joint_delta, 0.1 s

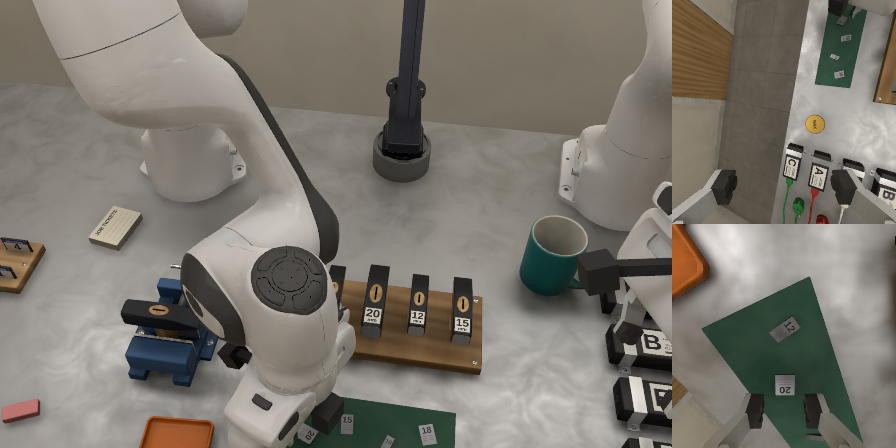R joints 0 31 26 130 -32 26 -11, 516 -111 39, -1 -1 -100, -89 46 0, 33. L joints 97 -57 -80 139 -68 45 -209, 559 210 290, 34 -31 -89, -94 -11 -32, 80. Camera 877 -31 784, -68 -7 -73, -9 100 0

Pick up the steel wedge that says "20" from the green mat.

R516521480494482483514500
